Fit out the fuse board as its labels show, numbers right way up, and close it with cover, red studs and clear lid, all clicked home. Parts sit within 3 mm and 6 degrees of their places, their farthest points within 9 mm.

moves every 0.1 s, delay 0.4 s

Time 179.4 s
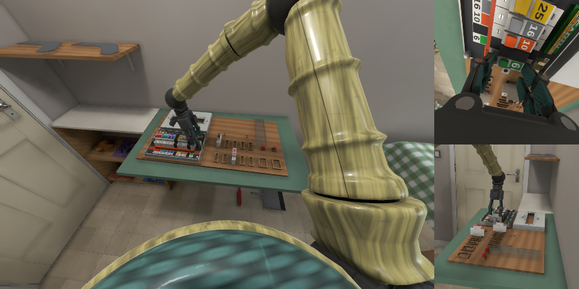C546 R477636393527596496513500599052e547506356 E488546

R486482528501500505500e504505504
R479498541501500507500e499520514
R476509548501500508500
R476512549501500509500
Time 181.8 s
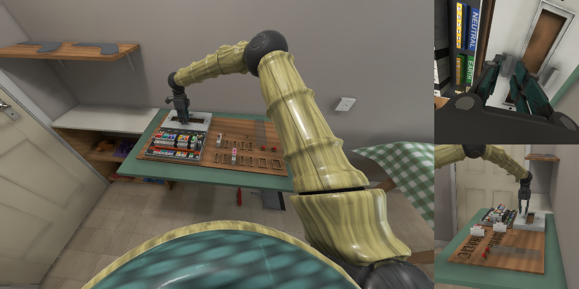C546 R453639439500600500513500599026e540534369 E488546

hold
R499501500500500500474
Re500503501
hold
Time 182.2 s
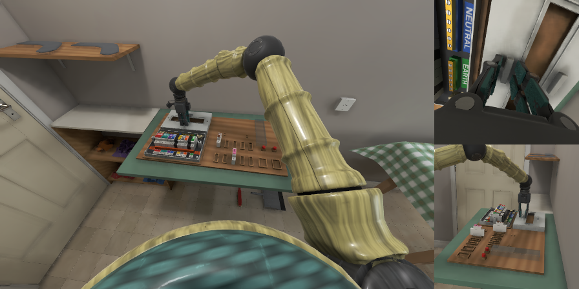C546 R453644439500600500513500599026e539537370 E488546

hold
hold
hold
hold
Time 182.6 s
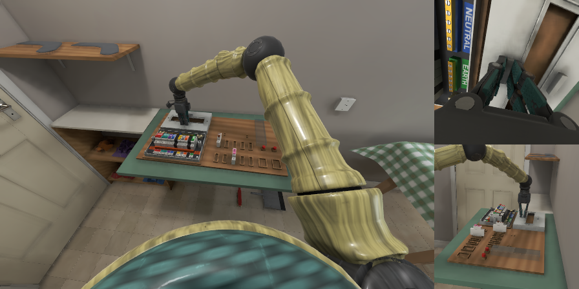C546 R453644439500600500513500599012e539537370 E488546

hold
R500494500
R500486499
R500472497
R499459493e507478493
R497454482
R496458470
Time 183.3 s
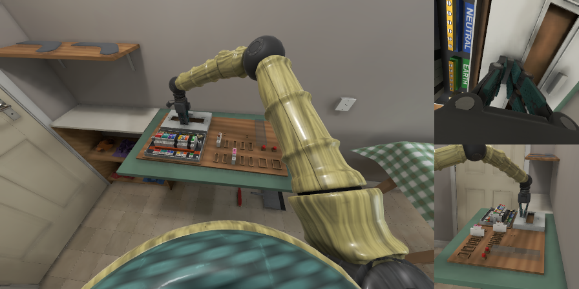C546 R453643438500600499513501599012e539537370 E488546

R494470458
R492483449500500499500e507469485
R492494445e505473486
R492498445e502475486
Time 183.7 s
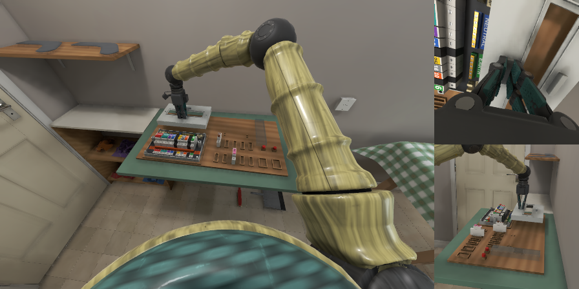C546 R452627433500600500513500599012e542528367 E488546

R492500444e500477485
R492500444e497478485
R493504447e495481486
R494509455500500500500
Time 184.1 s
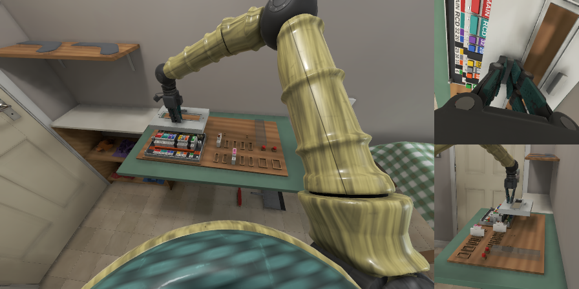C546 R450621412500600500513500599012e545514361 E488546

R496516471
R498520488
R499516498
R500508500
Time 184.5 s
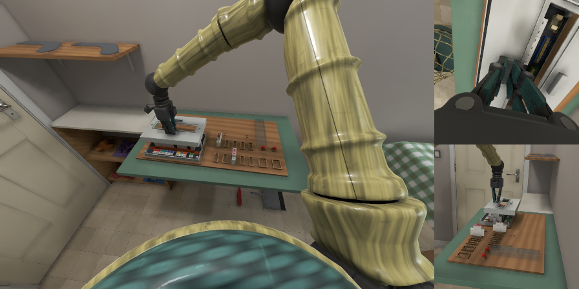C546 R447622389500600500513500599012e544504355 E488546

hold
R500499499
hold
R500500500
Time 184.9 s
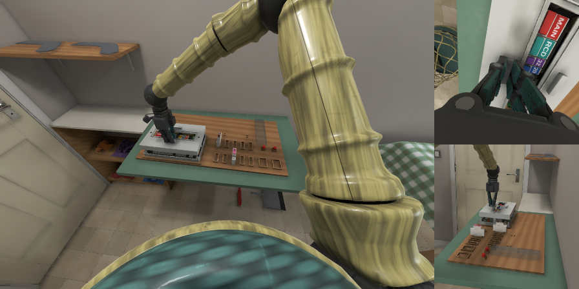C546 R446629384500600499513501599012e541505354 E488546

hold
R500499500501500500500
hold
hold
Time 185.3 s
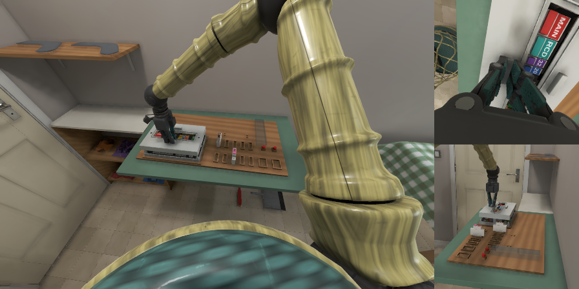C546 R446630384500600499513501599012e541505354 E488546

R500503499
R501507499
R501508499501499500500
R500505500
R500503500
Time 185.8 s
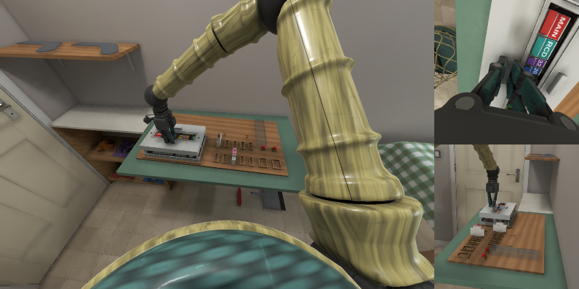C546 R446630384500600500513500599012e541505354 E488546

R500502500
R500503500e501503503
R500504500e500504503
R500505499e498503501
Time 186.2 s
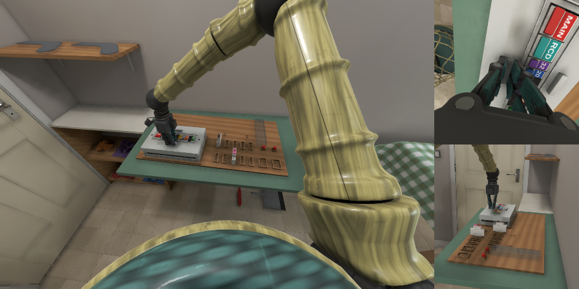C546 R446634384500600500513500599012e540506355 E488546

R500505499e497502501
Re498500500
R500500500
hold
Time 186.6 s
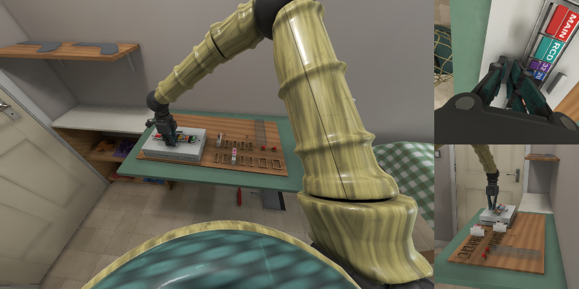C546 R446636384500600500513500599012e540508356 E488546

hold
R500500500500500500510
R500500500500500500507
hold
hold
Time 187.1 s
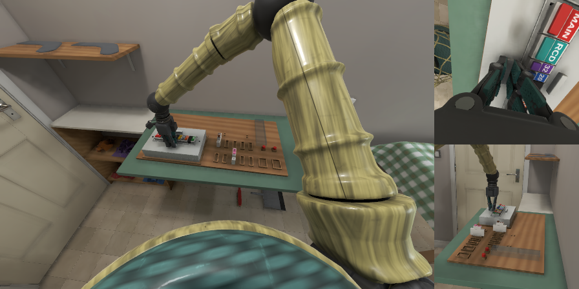C546 R446637384500600500513500599012e539508356 E488546

hold
hold
R500494499
R501487499
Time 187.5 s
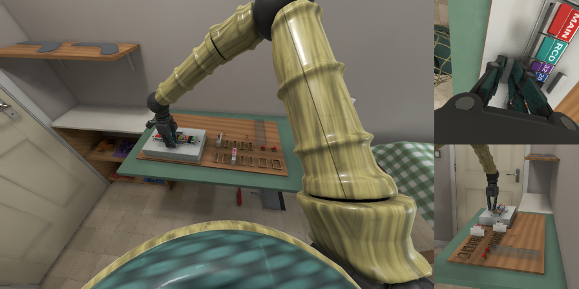C546 R446637384500600500513500599019e539508356 E488546

R504476500500499500500
R511470500500497500513
R527478501500491500500
R542493501499484500500e544498502
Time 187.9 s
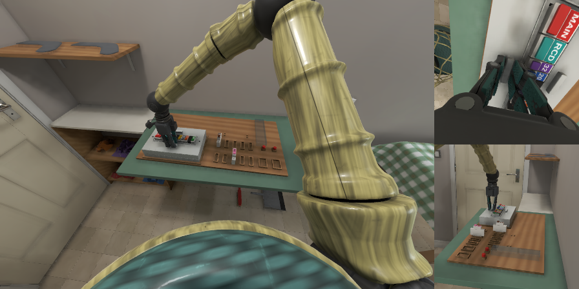C546 R446635384500600500513500599019e539508356 E488546

R550501501499481500500e551503504
R552503501500481500500e553504503
R552503500500481499500e552504500
R552503500500481499500e551506498
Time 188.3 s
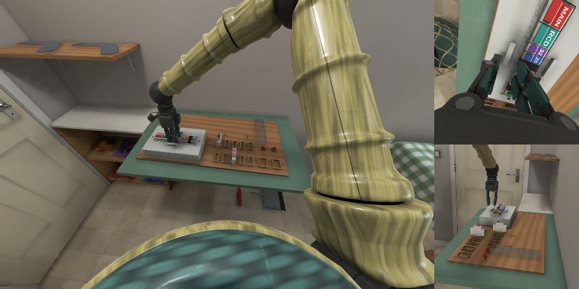C546 R454626384500600501503499600032e548502354 E488546

R553503501500481499500e553507496
R552503501500481500500
R551503501499481500500
R551502501499481499500e551511490
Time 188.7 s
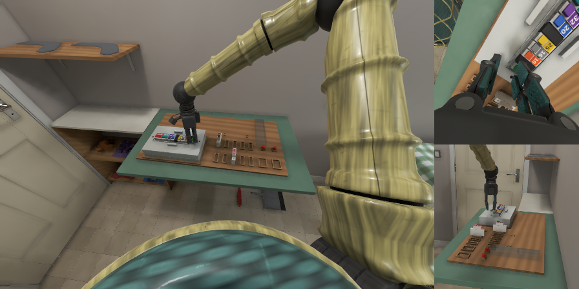C546 R477627385500600500474500597032e570504355 E488546

R552502501500481499500e552512487
R552503500500481499500e551513485
R552503500500481499500e550515483
R551503501500482499500e550516481
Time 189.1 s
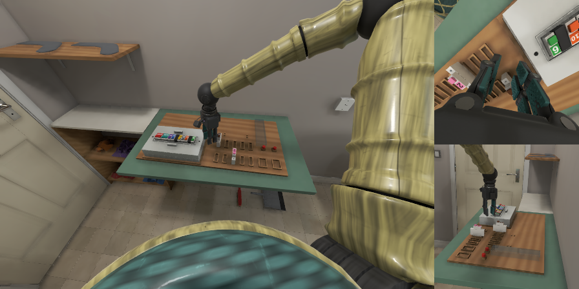C546 R499629386499600500448500585032e594507352 E488546

R552502501500482499500e549517479
R552503501500481499500e548518476
R552503501500481500500e546519474
R552503501500481500500e545521472
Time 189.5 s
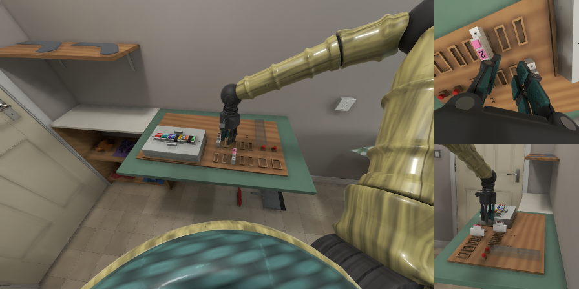C546 R522630386499600500426499567032e616513346 E488546

R551502501500481499500e542522471
R550503501500481499500e540525471
R546505502500483499500e535524473
R539509501500486499500e526521479
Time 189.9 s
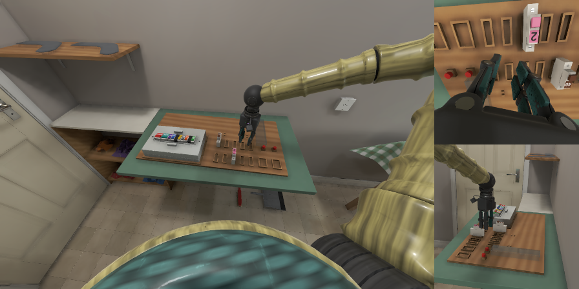C546 R545631387499600500410499544032e638522336 E488546

R523514501500492499500e513515490
R508516501500497499500e502507501
R500511501e497502505
R499504500
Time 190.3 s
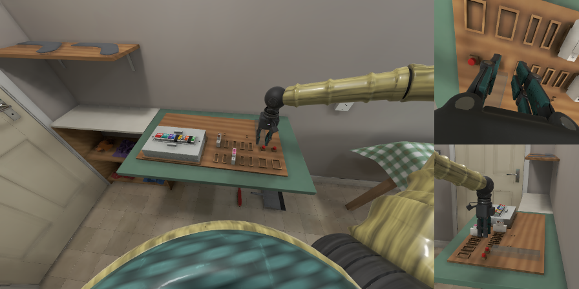C546 R565633387499600500402499518032e656532323 E488546

hold
hold
R499500500
hold
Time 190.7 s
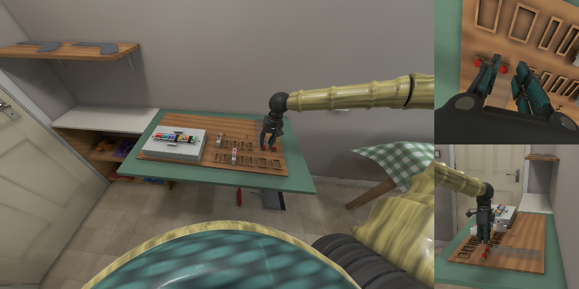C546 R570639388500600500401500513032e660537321 E488546

hold
hold
R500503500
R500507500
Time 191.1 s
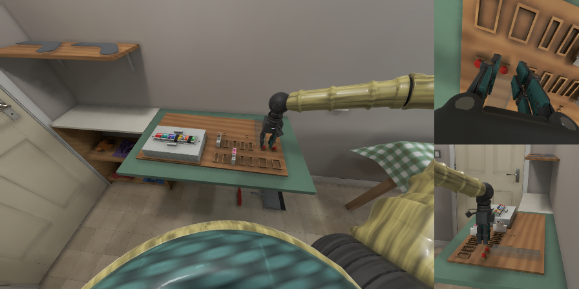C546 R570639388500600500401500513032e660537321 E488546

R500513501
R501518502
R501517501
R500513500
R499507500
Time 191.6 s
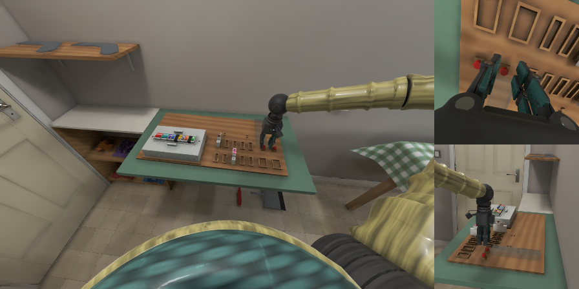C546 R570641388500600500401500513032e659537322 E488546

hold
hold
R500500500500501500468
hold
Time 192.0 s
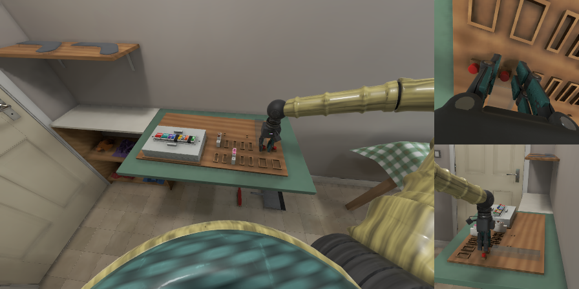C546 R570648388500600500401500513032e658538324 E488546

hold
hold
R499499499
hold
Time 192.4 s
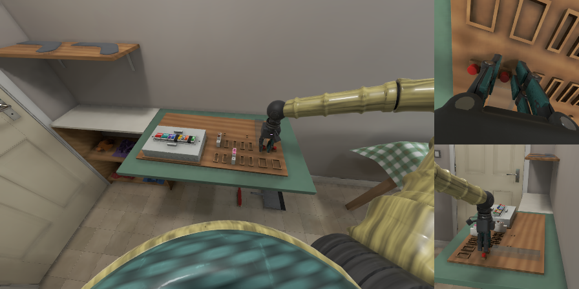C546 R570648388500600500401500514022e658538325 E488546

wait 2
R500494500
R499486500e502498496
R494473500e501494495
R486465501500501500500e496487498
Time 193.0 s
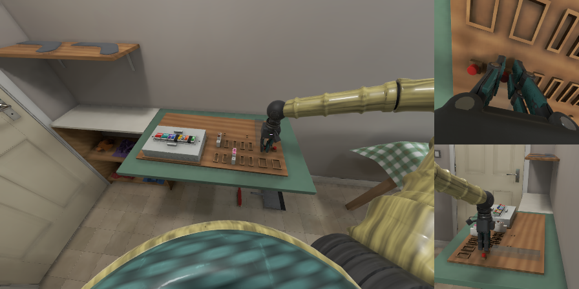C546 R570648388500600500401500514016e658538325 E488546

R470470503500507500500e481478512
R455481504500514499500e466473526
R446490505500516499500
R444495505500516500500
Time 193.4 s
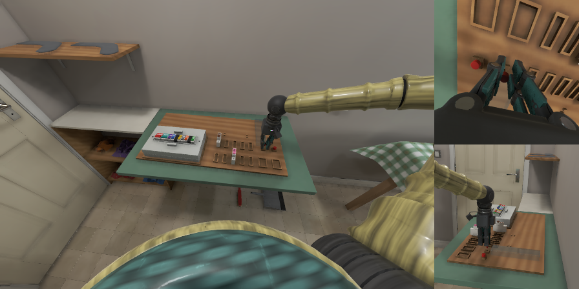C546 R569640389500600500401500514016e658537323 E488546

R444496505500516501500e453480531
R444497505500516501500e453484529
R444498505500516501500e452485527
R444497506500516501500e450486525
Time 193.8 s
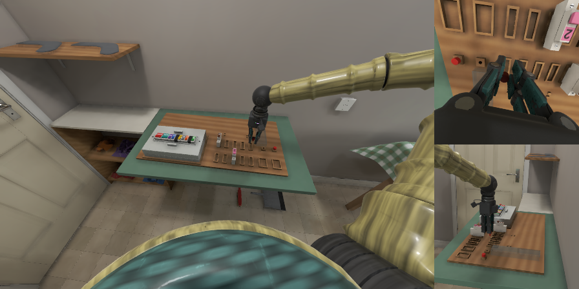C546 R550633390501600500406501533016e645526332 E488546

R444497505501516501500e449488522
R444497505501516501500e448489520
R444497506501516501500e448491518
R444497506500516500500e446493517
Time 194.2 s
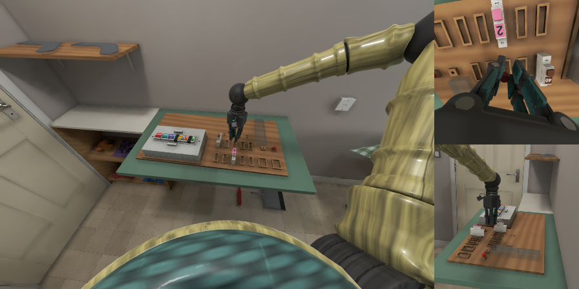C546 R526632392501600499416501554016e623518345 E488546

R444497505500516500500e447494514
R444497505501516501500e448495511
R444497505501515501500e448497509
R445497506500515501500e448499507
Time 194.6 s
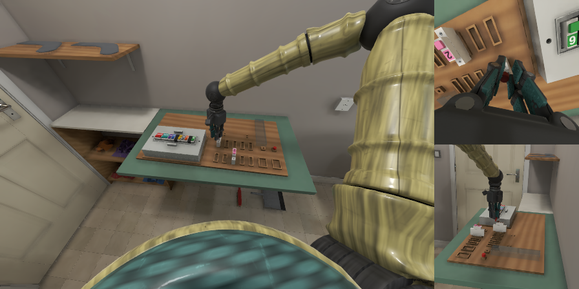C546 R501630394501600500431500573016e600513354 E488546

R444497506500516501500e448500506
R444497505501516500500e449502504
R445497505501516500500
R445497505501516501500
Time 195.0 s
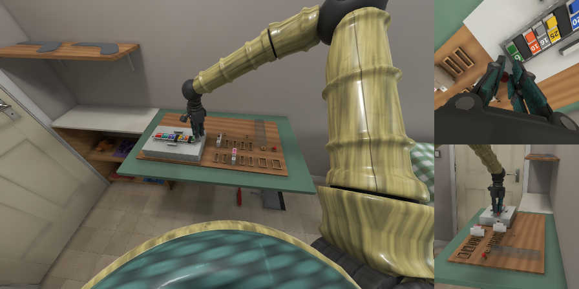C546 R477629396501600500450501587016e577511359 E488546

R445497506501515501500
R445497505500515500500e449509498
R444497505500516500500e450512497
R444497506501516501500e450513495
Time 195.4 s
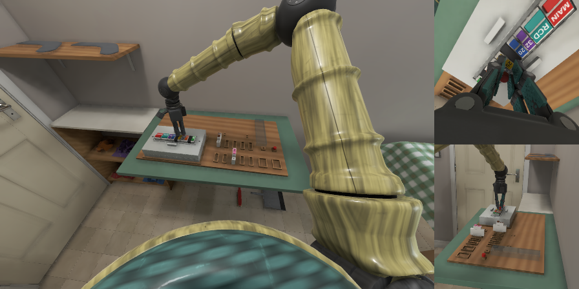C546 R453628398501600500472501596016e554512360 E488546

R447498505501515501500e452514493
R451499504501514500500e456516493
R467507503501509500500e469515496
R484514503501504501500
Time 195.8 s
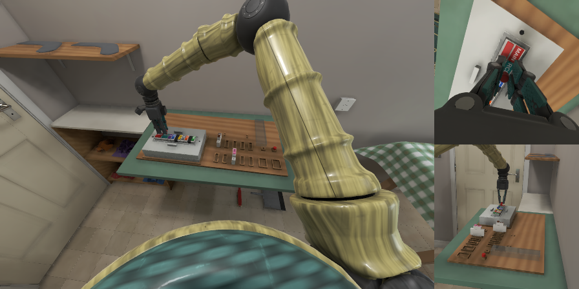C546 R429627400501600499496501600016e531516359 E488546

R496513501
R500507501
R501502500
R501501500
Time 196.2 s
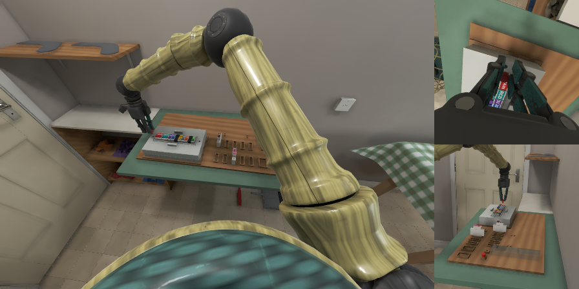C546 R412628401501600500512500599016e513523356 E488546

R501501500
hold
hold
hold
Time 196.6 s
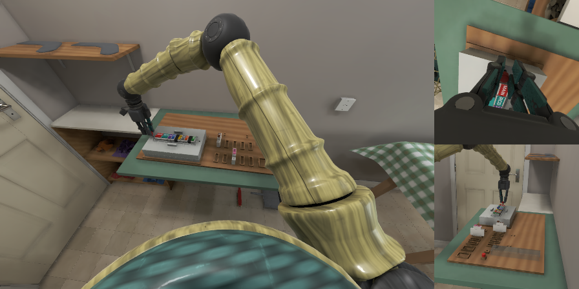C546 R411632401500600500513500599016e511525357 E488546

R499501500500501498500
R499502500499501497500
R499502500499500497500
R500502500
R500502499
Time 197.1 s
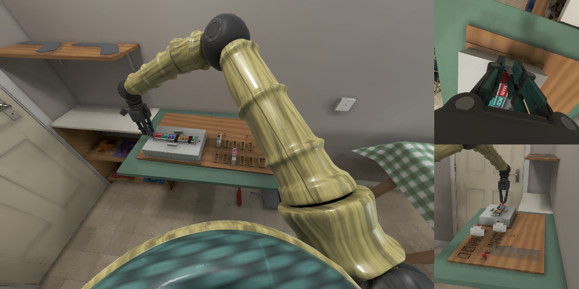C546 R411632401500600500513500599016e511525357 E488546

R500503499
R500505499
R500507500
R500508500
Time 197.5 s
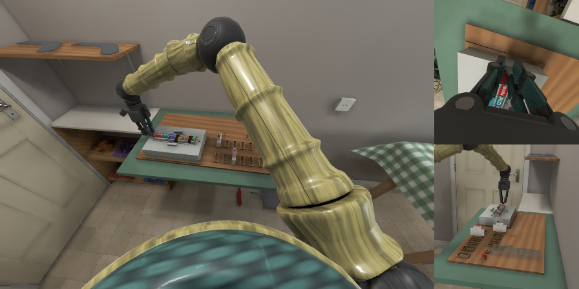C546 R411633402504600499513500599016e509526356 E488546

R500507499
R500504499
R499501500
hold
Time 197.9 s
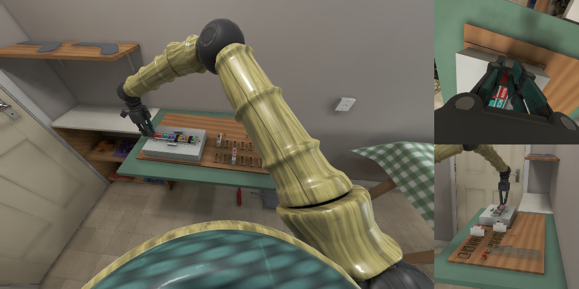C546 R411635401503600499513500599016e508527357 E488546

hold
R499505500
R499509500
R499513500
R499516500
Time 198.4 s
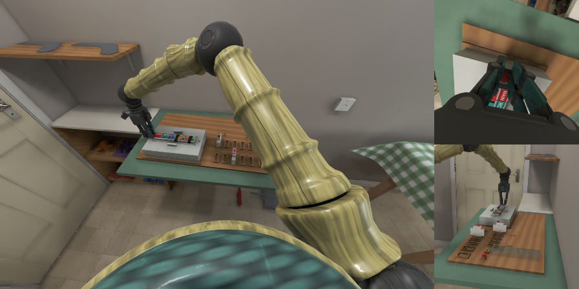C546 R411637401504600499513500599016e507528357 E488546

R499516500
hold
hold
R499509500
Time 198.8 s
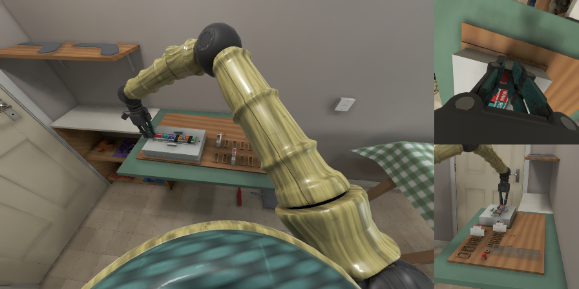C546 R410637402505600499513500599016e506529357 E488546

R499503500
R499500500
R499498500
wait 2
R499498499500500501510
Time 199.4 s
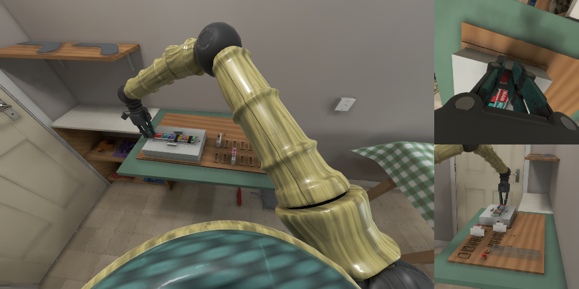C546 R411637402504600499513500599016e507528357 E488546

R499498499500500501509
hold
hold
hold
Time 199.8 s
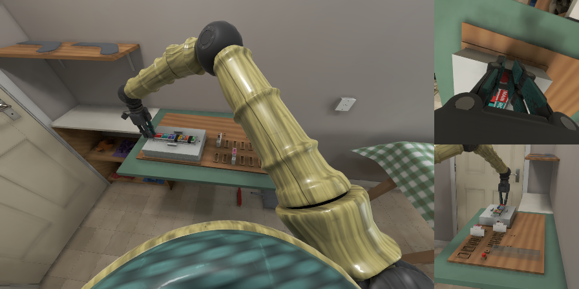C546 R411637401504600499513500599016e507528356 E488546

hold
R500500500
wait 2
R500494500
R502488500e505495500
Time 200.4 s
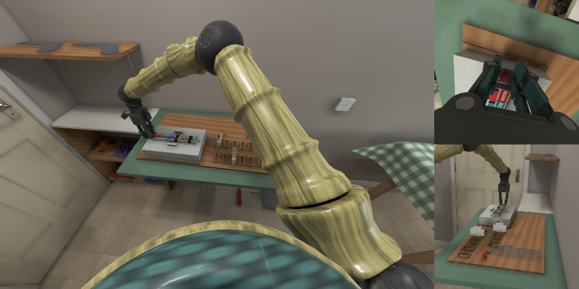C546 R411637401503600499513501599025e508528357 E488546

R510482499e513488500
R521481498500500500507e522482500
R536486497e533477501
R548496496e541477502
R554501496e545478502
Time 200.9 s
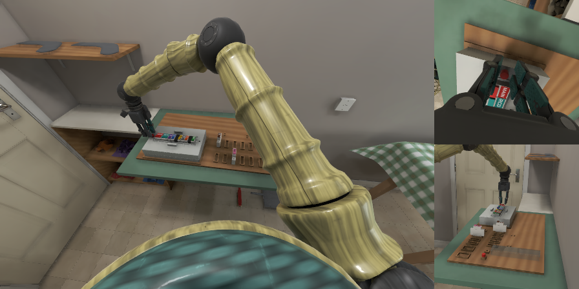C546 R411633401503600499513501599025e509527356 E488546

R555501496e545481502
R554500495e545482500
R554501495500500500500e544484498
R554501495e544485497
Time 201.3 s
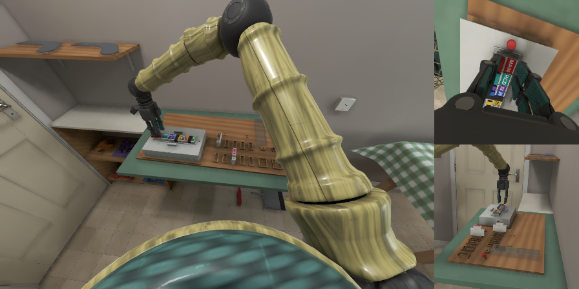C546 R428629400503600500513500599032e522517357 E488546

R554501496e544487496
R554501496e543488495
R554501496e544490494
R554500496
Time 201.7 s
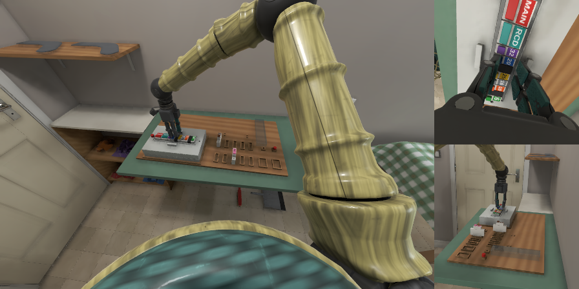C546 R452629398502600500514500599032e541509357 E488546

R554501495499500500500
R554501495
R553501495500500500500e545495489
R553501495e546497488
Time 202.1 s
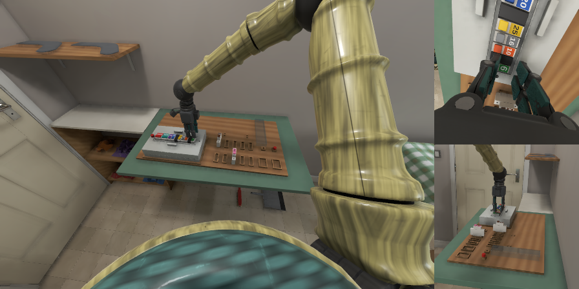C546 R475630397502600500513500599032e560504355 E488546

R554501495e545498486
R554501496e544498485
R553500496e544500483
R553500496e545500481
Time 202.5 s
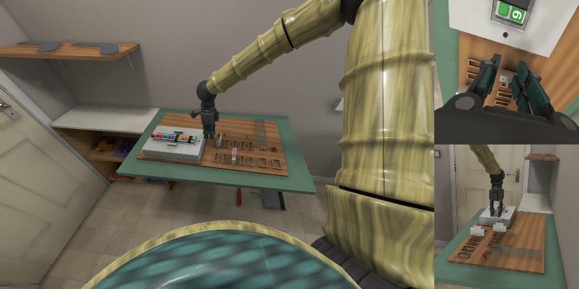C546 R498631395501600500513500599032e580501351 E488546

R554501495500500500500e544503480
R554501495e544504478
R554501495e543506477
R553501496e542507476
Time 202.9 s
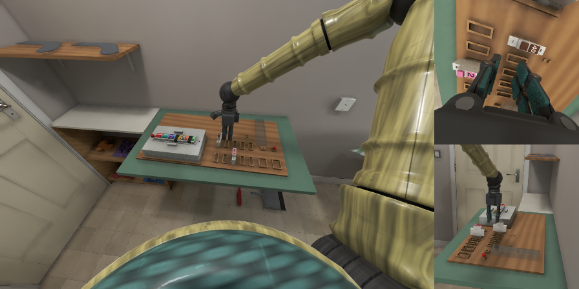C546 R522631394501600500513500599032e600500345 E488546

R553500496e542508474
R554501495e541510472
R554501496e541512471
R553500496
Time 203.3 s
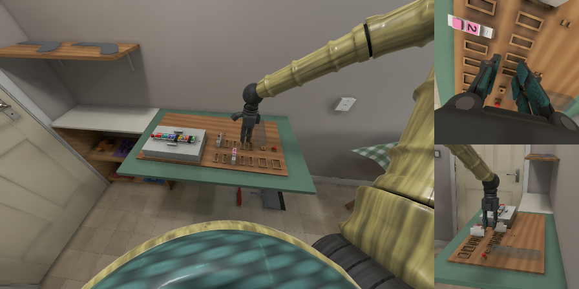C546 R545632392500600500513500599032e620502335 E488546

R553501496
R549504496500500500500e533515472
R542507497e528517478
R526513499e514512491
